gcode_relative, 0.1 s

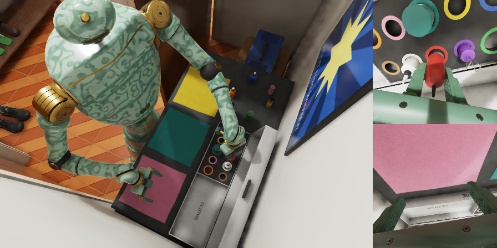R 380 -219 93, 44 18 -88, -38 92 -1, 110. L 547 141 83, 17 -5 -98, 25 97 -1, 31. Base. Camera 635 -207 1299, -27 24 -93, 75 66 -5

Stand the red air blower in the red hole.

T2 G91 G1 X0.1 Y0.0 Z-2.3 A0.0 B0.0 C0.0 S27.0
